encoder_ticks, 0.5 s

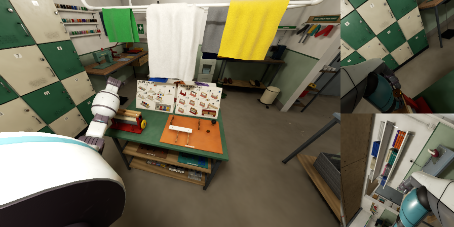R joints -28 20 50 136 53 -12 87, 398 -562 410, 91 39 15, 39 -92 3, 119, tips 21 -14 152, 30 130 154, 6 130 155. L joints 30 45 31 76 -8 -100 64, 466 930 191, 1 0 -100, 34 -94 0, 22, tips 21 -38 154, 30 -81 155, 6 -79 154. Torso joints 540. Base. Head 37 39. Camera 135 52 749, 62 47 -63, 61 -79 0
1725,2274,2613,3593,2646,1914,3037,119,21,-14,152,30,130,154,6,130,155,2387,2555,2396,2908,1961,912,2781,22,21,-38,154,30,-81,155,6,-79,154,540,0,0,2048,2474,2490

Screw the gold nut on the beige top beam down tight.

1726,2275,2614,3593,2646,1914,3038,119,21,-14,152,30,130,154,6,130,155,2214,2590,2497,2985,2281,1137,2339,3,23,-57,148,29,-67,151,6,-74,152,539,0,0,2048,2472,2491
